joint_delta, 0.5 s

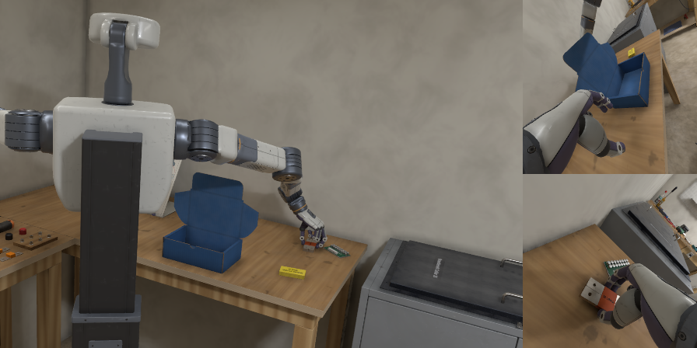R joints 58 62 -91 48 60 -70 117, 446 -714 865, 0 0 -100, -43 -90 0, 41, tips 15 17 124, 24 73 125, 6 72 125, -10 40 67, -21 39 60. L joints 82 27 -112 107 85 -20 -13, 411 -74 978, 1 -21 -98, -1 98 -21, 70, tips 15 -5 125, 24 -89 125, 6 -89 125, -10 -40 66, -21 -39 60. Torso joints 819. Base. Camera -1389 -64 1630, 94 -22 -26, -20 -97 10

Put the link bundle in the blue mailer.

R499498500497501501499481t503532492i499485497m500486496r500500494l501500496 L500499500499501500500501t500500500i500500500m500500500r500500500l500500500 B500500500
